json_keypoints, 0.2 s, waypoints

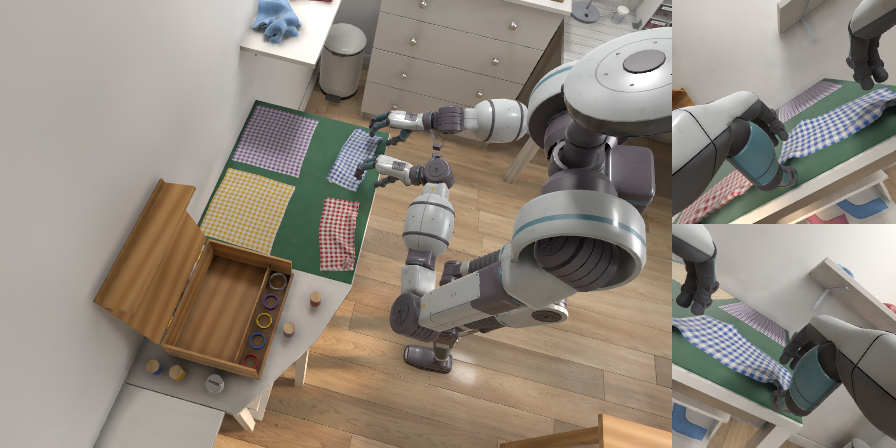R 490 -372 48, 45 1 -89, 89 2 45, 49, tips 21 24 153, 30 93 154, 6 93 154. L 484 -185 47, 45 0 -89, -89 -2 -45, 49, tips 21 -24 153, 30 -93 155, 6 -93 154. Base. Camera 440 741 1328, 7 -49 -87, -95 -29 9
{"right": {"points": [435.5, -373.7, 155.0, 459.0, -372.9, 32.4, 520.6, -371.8, 63.6], "thumb": [21.3, 23.7, 152.8], "index": [29.8, 93.0, 154.4], "middle": [5.6, 93.3, 154.5]}, "left": {"points": [429.2, -184.6, 153.9, 453.2, -185.2, 31.5, 514.3, -184.1, 62.6], "thumb": [21.0, -23.6, 153.4], "index": [29.6, -92.6, 154.9], "middle": [5.8, -92.7, 154.4]}, "base": [0.0, 0.0, 0.000]}

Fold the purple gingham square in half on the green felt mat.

{"right": {"points": [437.6, -374.1, 169.6, 452.8, -373.2, 45.5, 516.9, -372.1, 73.1], "thumb": [21.4, 23.2, 152.9], "index": [29.8, 93.2, 154.3], "middle": [5.7, 93.6, 154.4]}, "left": {"points": [432.5, -184.9, 170.2, 446.8, -185.4, 46.1, 510.7, -184.3, 72.8], "thumb": [21.2, -23.5, 153.4], "index": [29.5, -92.8, 154.9], "middle": [5.8, -92.5, 154.4]}, "base": [0.0, 0.1, 0.000]}
